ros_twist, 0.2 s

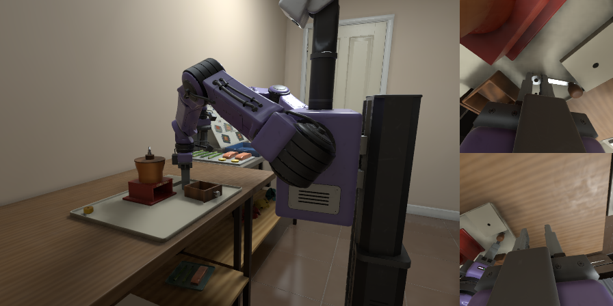R 544 -301 126, 0 0 -100, -30 -96 0, 35. L 498 -86 22, 0 0 -100, 46 -89 0, 19. Base. Camera 20 779 324, 33 -92 -18, -94 -34 1

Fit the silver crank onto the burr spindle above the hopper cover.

right_twist: {linear: {x: 0.000, y: 0.000, z: 0.000}, angular: {x: 0.00, y: 0.00, z: 0.00}}
right_gripper: {position: 0.035}
left_twist: {linear: {x: 0.001, y: 0.000, z: 0.090}, angular: {x: 0.00, y: 0.00, z: 0.00}}
left_gripper: {position: 0.000}
cmd_vel: {linear: {x: 0.000, y: 0.000}, angular: {z: 0.00}}
